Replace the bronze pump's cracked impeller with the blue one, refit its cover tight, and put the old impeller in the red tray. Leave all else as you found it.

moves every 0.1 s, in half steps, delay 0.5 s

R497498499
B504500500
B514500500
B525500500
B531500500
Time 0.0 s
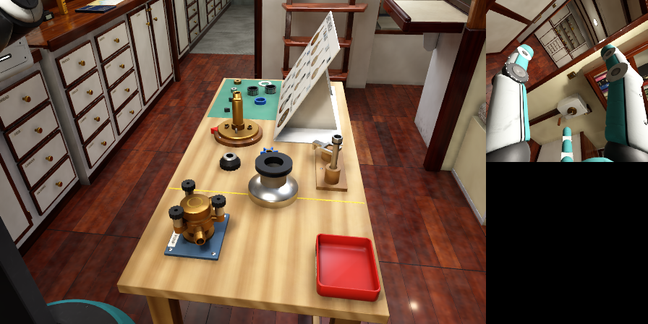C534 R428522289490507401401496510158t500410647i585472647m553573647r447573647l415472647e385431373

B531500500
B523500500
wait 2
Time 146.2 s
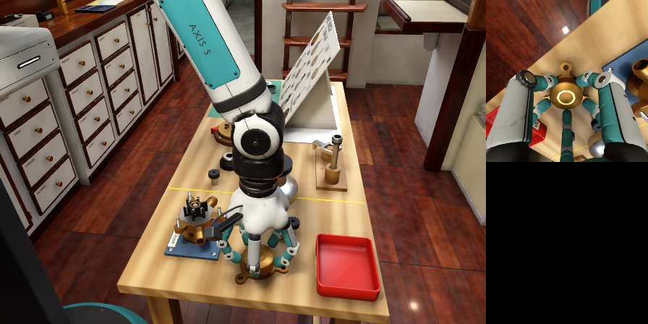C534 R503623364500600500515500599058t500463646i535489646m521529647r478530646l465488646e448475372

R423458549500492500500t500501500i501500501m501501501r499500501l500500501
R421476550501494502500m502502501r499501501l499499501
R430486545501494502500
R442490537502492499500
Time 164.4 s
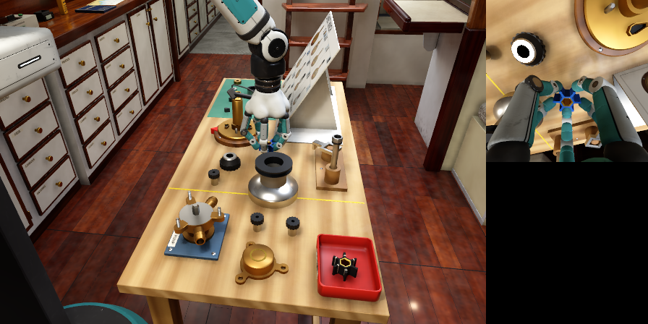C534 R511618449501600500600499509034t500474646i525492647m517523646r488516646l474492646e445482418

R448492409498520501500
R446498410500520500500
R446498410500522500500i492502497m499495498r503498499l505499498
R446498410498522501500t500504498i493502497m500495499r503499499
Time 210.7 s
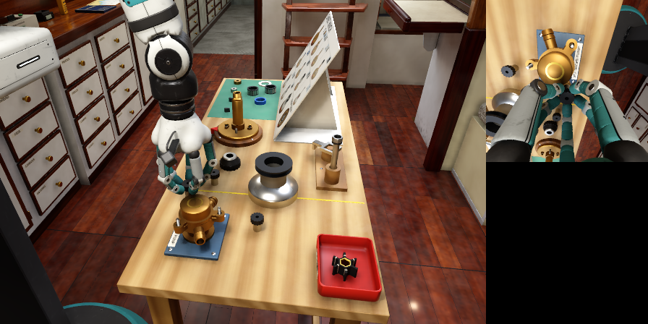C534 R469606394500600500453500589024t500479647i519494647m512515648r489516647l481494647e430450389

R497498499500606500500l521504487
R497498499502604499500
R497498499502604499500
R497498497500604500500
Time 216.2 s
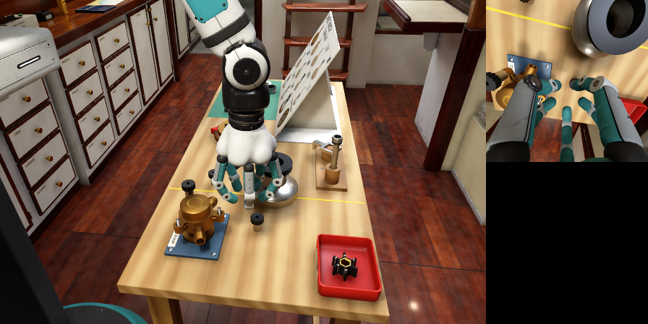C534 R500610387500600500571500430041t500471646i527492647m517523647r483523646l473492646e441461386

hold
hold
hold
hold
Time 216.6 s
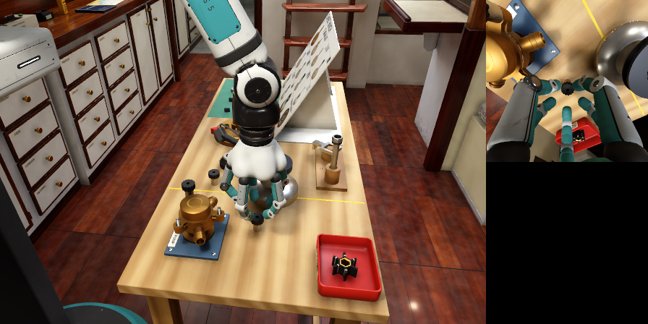C534 R503615387500600500599500483041t500471646i527492647m517523647r483523646l473492646e445468385

R500508500
R500520500
R500526500
R499524498501502497500
R497518499
R497510499
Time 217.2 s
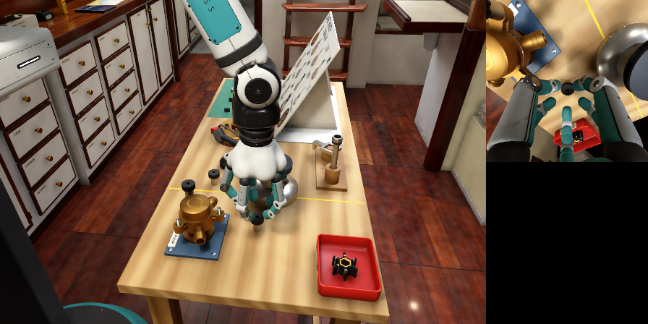C534 R503616387500600500599500484041t500471646i527492647m517523647r483523646l473492646e446468385

R497504499
hold
hold
hold
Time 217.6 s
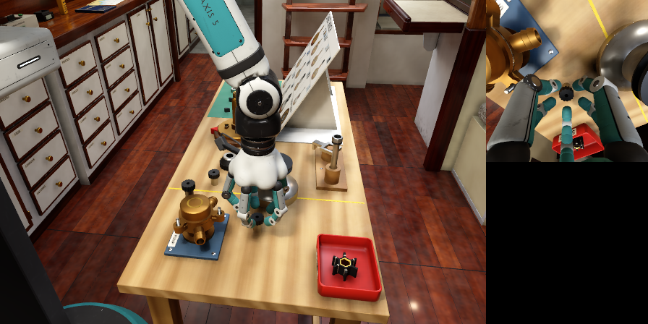C534 R503621387500600500599500483041t500471646i527492647m517523647r483523646l473492646e448472385

R496498499t500503500i496501500m498497500r502498500l503501500
R494498500t500505500i495501500m497496500r502497500l504501500
Ri495502500m497496500r502497500l505501500
Rt500505500i494502500m497496500r502497500l505501500
Rt500505500i494502500m497496500r502497500l505502500
Rt500505500i494502500m497495500r503497500l505502500
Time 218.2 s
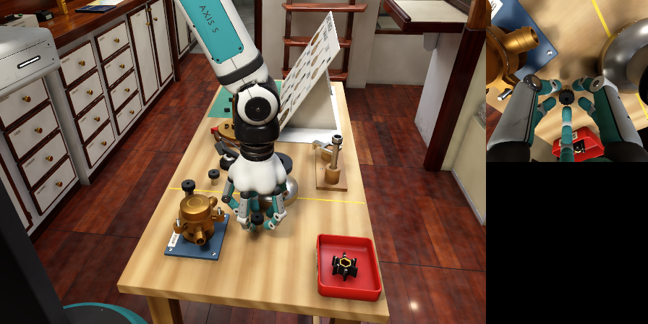C534 R503623387500600500599500483041t500471646i527492647m517523647r483523646l473492646e449474385

Rt500505500i494502499m497495500r503497500l505502500
Rt500505500i498500499m500499499r503496500l501500499
Rt500503500r499500500l500500499
Rt500503498i493502497m496494497r503496498l506502497
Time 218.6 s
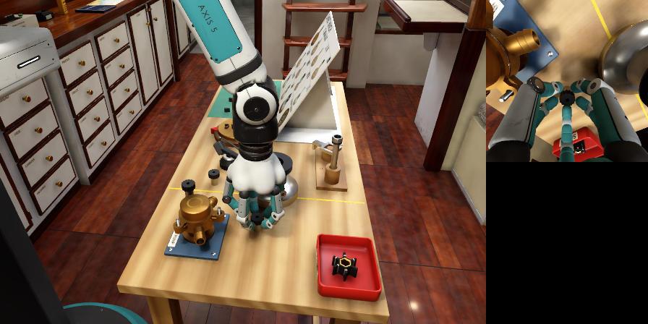C534 R503623387500600500599500483032t500476646i522493647m514519647r485520646l478493647e448473385

Rt500505496i488504494m492489494r506492495l511504495
Rt500508495i485505493m490487493r508489493l515505493
Ri487505493m491488493l514505493
Rm492488493l513505493
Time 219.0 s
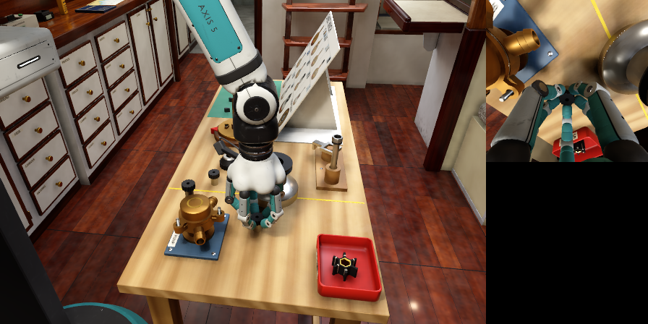C534 R503623387501600500599500483024t500482647i518494648m512517648r487518647l481494647e448473385

R497496499
R497490499
R497484499500492500500
R497480497500456500500
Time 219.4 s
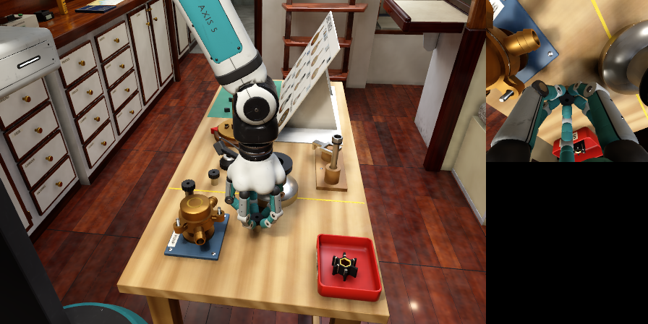C534 R503623387500600500599500483022t500483646i516494647m511516647r488517646l482494647e448473385

R495476497500416500500
R491468497500400500500
R486462496500398500500
R479458492500398500500
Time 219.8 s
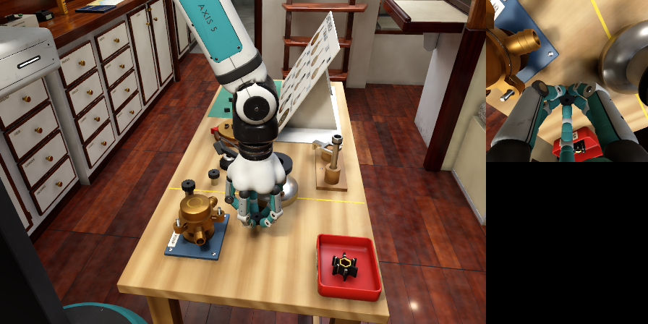C534 R503622387500600500599500483022t500483646i516494647m511516647r488517646l482494647e448473385

R472452492499398498500
R468448491499398498500
R463448491498400501500i488506493m493488493l512506493
R463454489498402501500
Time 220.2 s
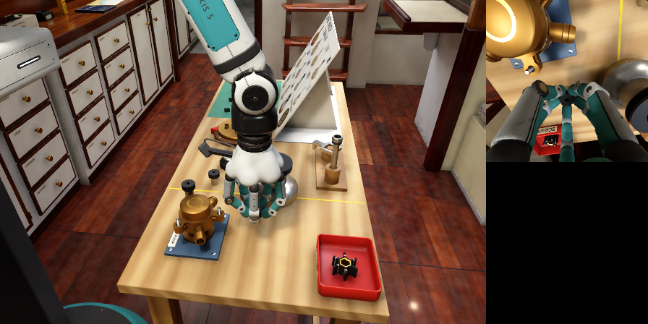C534 R502617387500600501594500535022t500483646i516494647m511516647r488517646l482494647e446469385

R463462489500402500500
R463476489500402500500
R465490490500402500500
R474502491499400503500
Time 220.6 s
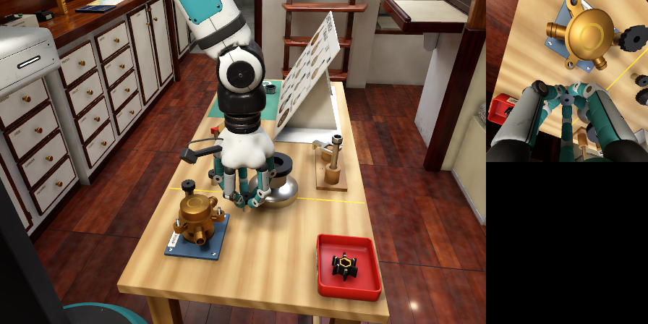C534 R497607385501600500542499591022t500483646i516494647m511516647r488517646l482494647e439459384

R486510494498400501500
R491510497500430500500
R495504497500472500500
R497498499500494500500
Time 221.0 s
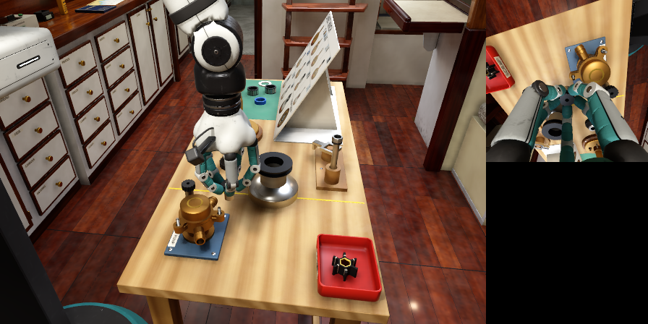C534 R489599383501600500468500595022t500483646i516495647m511516647r488517646l482494646e432451383

hold
R497498499
hold
hold
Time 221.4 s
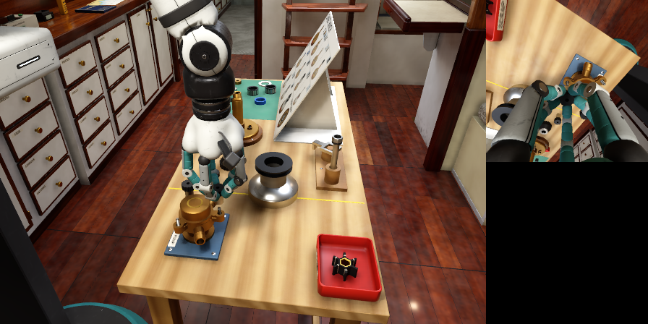C534 R485601382500600500416500554022t500483646i516495647m511516647r488517646l482494646e432451382

R497504499
R497508499
R497510499
R497510497
R497508497
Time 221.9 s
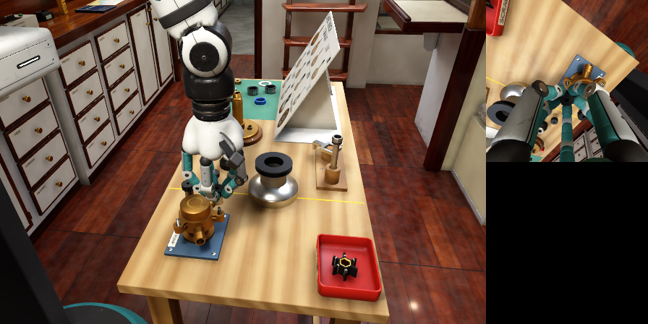C534 R485601382500600500414500552022t500483646i516495647m511516647r488517646l482494646e432451382

R497506499
hold
Ri488507492r507489493l511506494
hold
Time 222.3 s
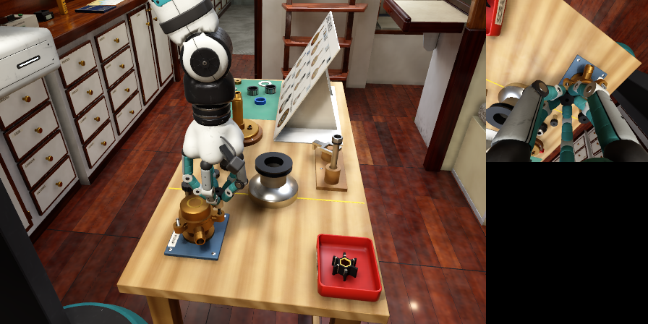C534 R485603382500600500414500552022t500483646i516495647m511516647r488517646l482494646e433452382

hold
R497502499
R497506499
R497506499
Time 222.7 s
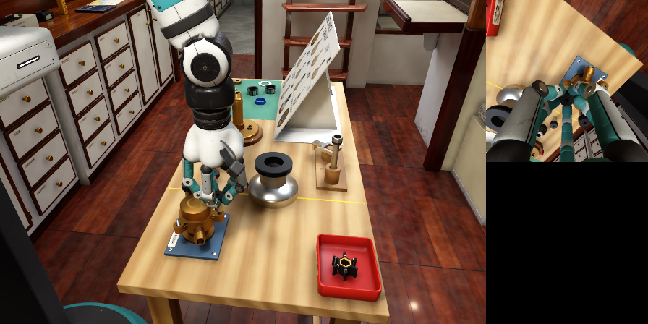C534 R485605382500600500414500552022t500483646i516495647m511516647r488517646l482494646e434453382

R497506499502506499500
R496504501502544499500
R496500501500584500500
R496500501500602500500
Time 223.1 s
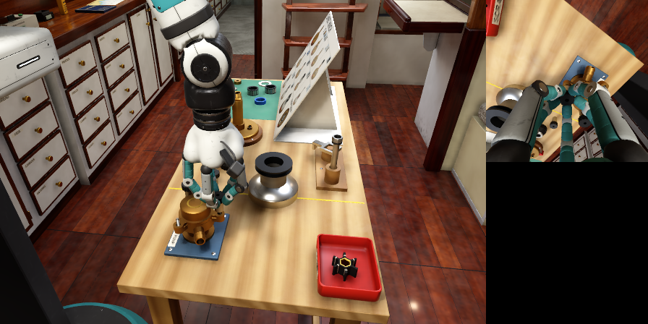C534 R485605382500600500414500552022t500483646i516495647m511516647r488517646l482494646e435454382

R496500501500606500500
R496500501500608500500
R498500501502608499500i487507493m491490493r506490494
R498500501502606499500
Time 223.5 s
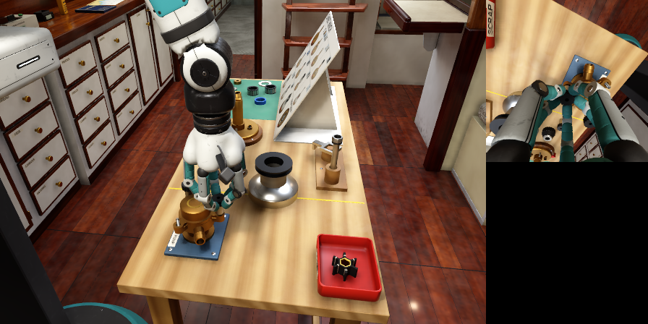C534 R485606381500600500435500576022t500482646i517494647m512515647r489516646l482494646e435454382

R498500501500606500500
R498500501500606500500
R500500500502606499500
R500500500502606499500
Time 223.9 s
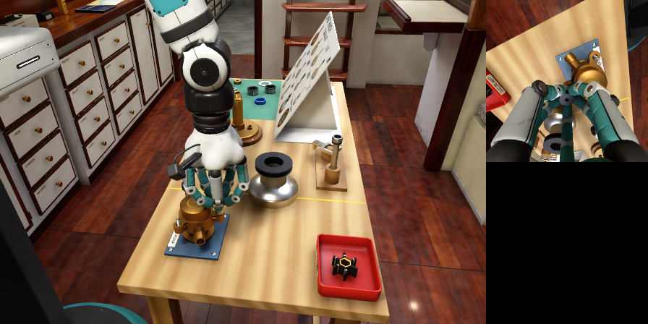C534 R485606381500600500501500600022t500482646i517494647m512515647r489516646l482494646e435454382

R499500498500608500500
R499500498500608500500
R499500498502606499500
R499500498502606499500
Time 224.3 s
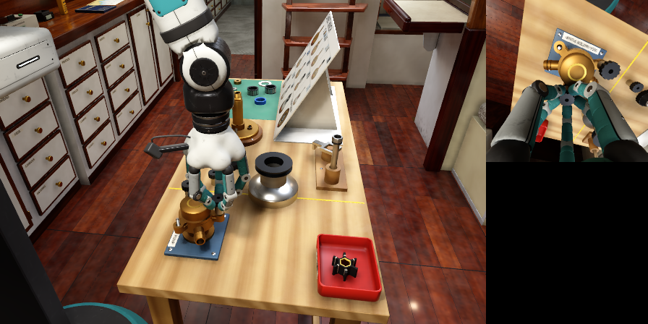C534 R485606382500600500572500569022t500482646i517495647m511515647r488516646l482494647e435454382

R499500498500606500500
R499500496500606500500
R497500497500606500500
R497500497500608500500
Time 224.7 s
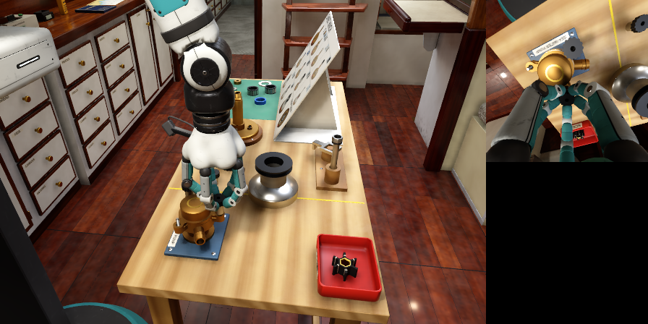C534 R485606382500600500600500496022t500482646i517495647m511515647r488517646l482494646e435454382

R497500497500608500500
R497500497500606500500
R495500497500606500500
R495498497500606500500
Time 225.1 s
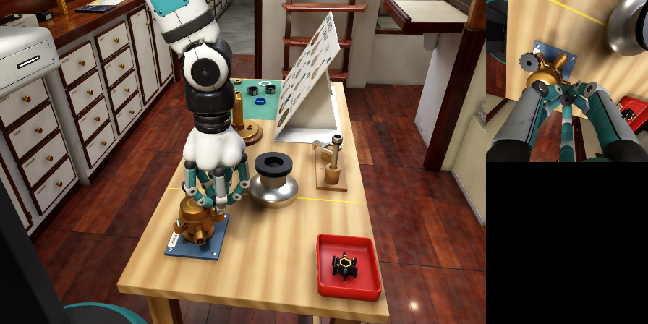C534 R485606382500600500566500425022t500482646i517495647m511515647r488517646l482494646e435455382

R495498497500606500500
R495500497500606500500
R495500497500600500500
R493498498500562500500
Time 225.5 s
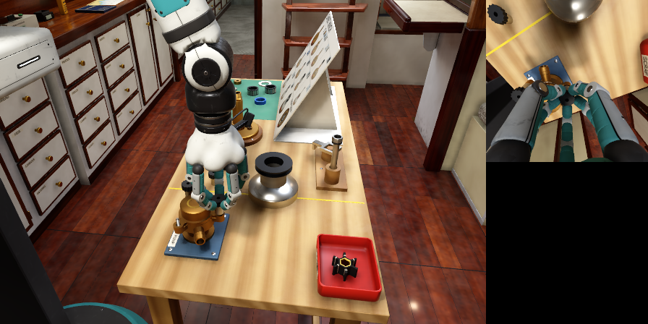C534 R485606382500600500492500400022t500482646i517495647m511515647r488517646l482494646e435455382

R494498500500522500500
Rm492490494r505490495l512506494
hold
Rt500506497i490505495m494492496r504492496l509504496
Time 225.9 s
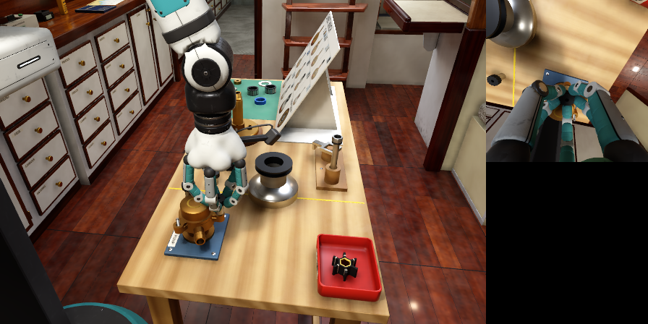C534 R486606382500600500423500436022t500482646i517495647m511515647r488517646l482494646e435455382

Rt500502499i497502499m498497499r501497499l503501499
R494498500501498502500t500499500i501500500m500500499r500501500l499500500
R496498499501496502500
R495498497500488500500i500500499m500501499r499501499l499500499
R495496497500452500500t500499500i500500499r499501500l499500500
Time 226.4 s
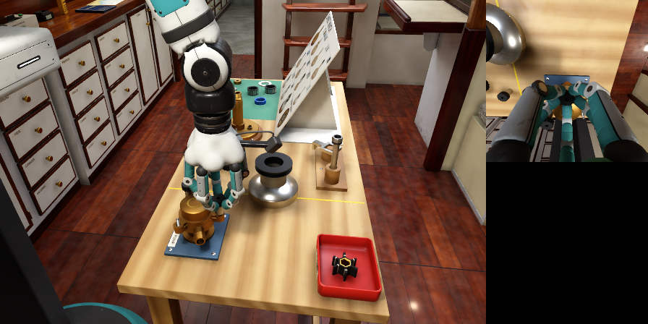C534 R485606382501600500413500451022t500482646i517494647m512515647r488517646l482494647e435454382

R496496499500414500500t500497500i502499500m501503500r498502500l497500500
R497498499502398499500t500495499i506498499m503504500r497504500l495499499
R497498499502396499500t500495499i506498499m502503500r497503501l496499500
R497498499500396500500t500497500i504499499r499501501
R497498499499396498500i501500500
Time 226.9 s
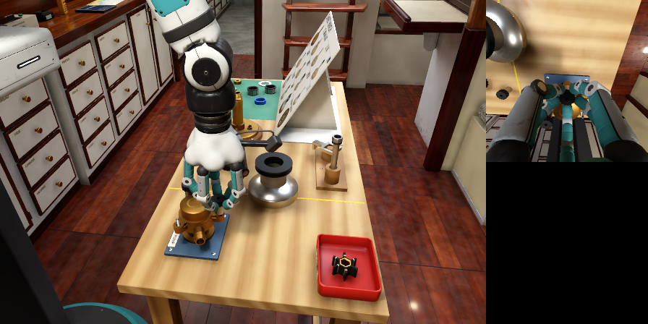C534 R485606382500600500415500447025t500481647i519494648m513517647r488518646l481493647e435454382

R499498498499396498500
R499498498500396500500
R497498499500396500500
R497498499500396500500
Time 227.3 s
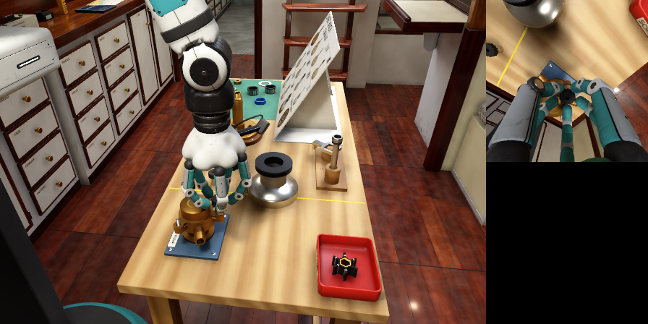C534 R485606382500600501471501404033t500476646i523492647m514520647r485521646l477492646e435454382

R497498499500396500500
R497498499500396500500
R497498499500396500500
R497498499500396500500
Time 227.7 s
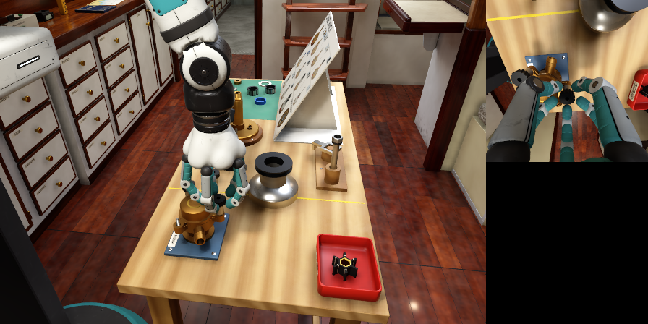C534 R485606382500600500548500412034t500475646i525492646m515520647r485521647l476492647e435454382

R497498499499396498500
R497498499499396498500
R497498499500396500500
R497498499500396500500
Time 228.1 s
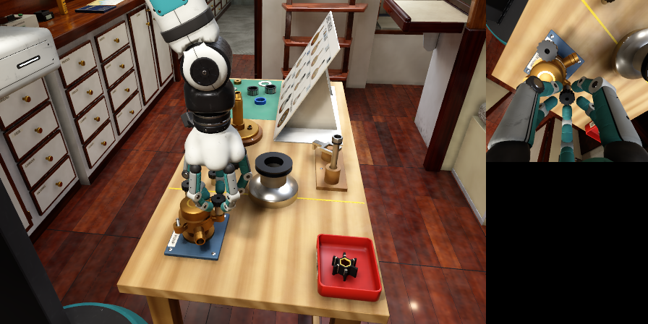C534 R485606382500600500596500473034t500475646i524492646m515520647r485520647l476492647e435454382

R497498499500396500500
R497498499500396500500
R497498499499394498500
R497498499499394498500
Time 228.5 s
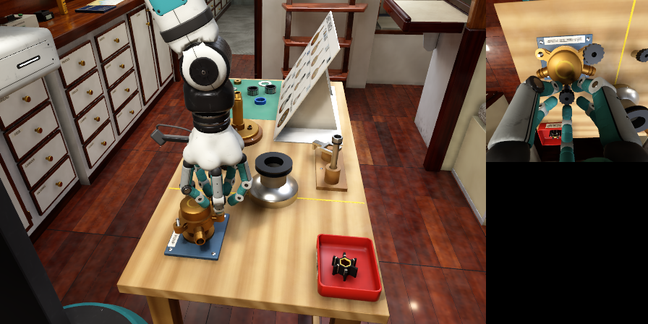C534 R485606382501600500586499550034t500475646i524492646m515520647r485520647l476492647e435454382

R497498499500396500500
R497500499500396500500
R497500499499396498500
R497498499499404498500
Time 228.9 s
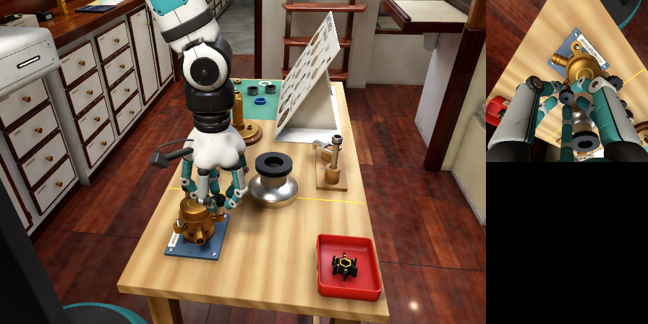C534 R485606382500600501524500597034t500475646i524492646m515520647r485520647l476492647e435454382

R497496499500440500500
hold
R499498498500498500500
hold
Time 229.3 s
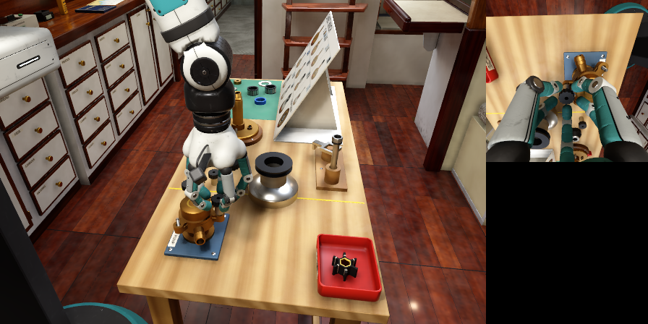C534 R485606382500600500447500585034t500475646i524492646m515520647r485520647l476492647e435454382

Rt500501500i499500500m499499500r501498500l502501500
Rt500505500i495501500m497496500r503496500l505502500
R497500497500502500500r503496500
R497500497500504500500t500505500i495502500m497496500r503496500l505502500
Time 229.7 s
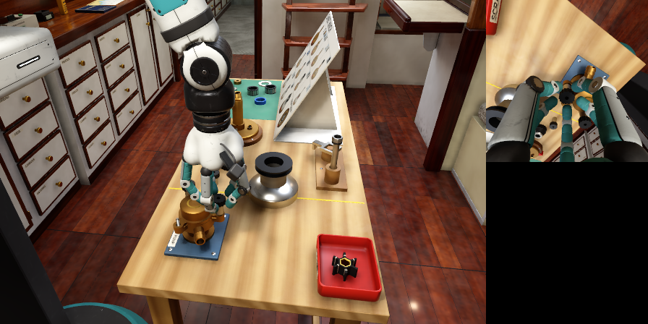C534 R485606382500600500414500551034t500475646i524492646m515520647r485520647l476492647e435454382

R497498499500514500500t500505500i495502500m497496500r503495500l505502500
R497498499500548500500t500505500i495502500m497496500r502497500l501500500
R497500499500584500500t500501499i498501498m498498498r502497498l503501498
R497500499500602500500t500504497i493502496m495494496r504493496l508502496
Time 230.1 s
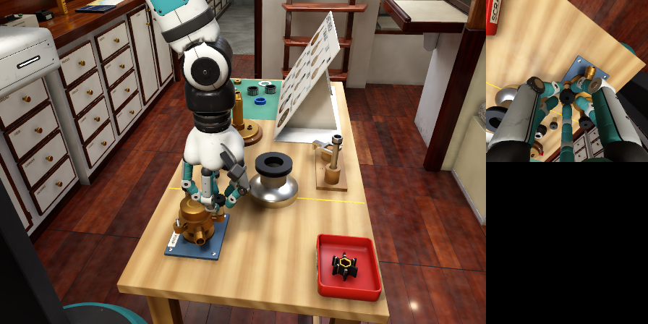C534 R485606382500600500414500552029t500477646i522493647m513518647r487518647l479493647e435454382

R497500499500606500500t500508495i490504493m493491493r507489493l513503493
R497498499500604500500i488504494m492490494r507489493l514504493
R497498499500604500500t500508496r507489493
R497498497500604500500
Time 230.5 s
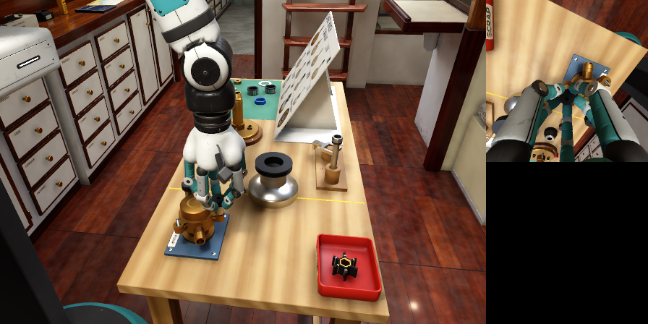C534 R485606382500600500431500572023t500481648i519494648m512516648r489516648l481494648e435454382

R497498497500604500500l512504494
R497498499500604500500m492491494
R497498499500606500500
R497498499500606500500
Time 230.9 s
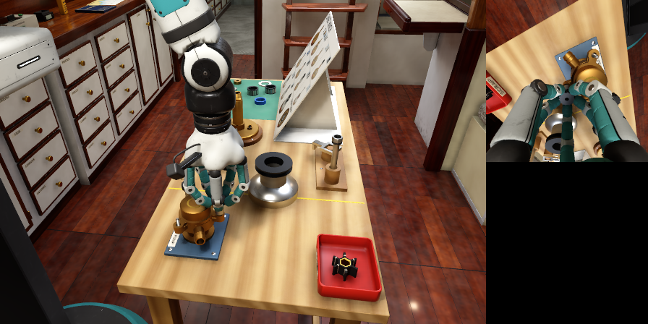C534 R485606382500600500504500600022t500481646i518494646m511515646r490516647l482494647e435454382

R497498499502604499500
R497498499502604499500
R497498499500604500500
R497498499500604500500r505489494
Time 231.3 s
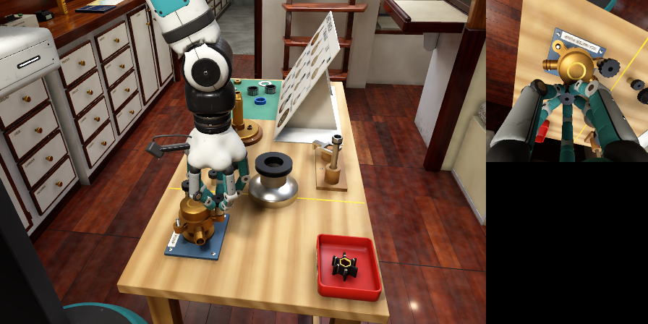C534 R485606382500600500574500567021t500481646i518494646m511515647r490516647l482495647e435455382

R497498499500604500500
R497498499500604500500
R497498499500604500500
R497498499500604500500
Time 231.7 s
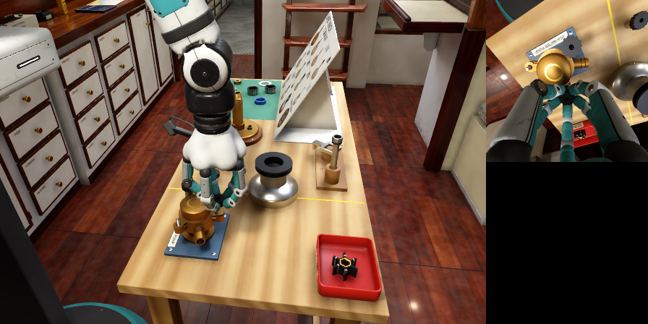C534 R485606382500600500600500493021t500481646i518494646m511515646r490516646l482495647e435455382

R497498499502606499500
R497498499502606499500
R497498499500604500500
R497498499500604500500
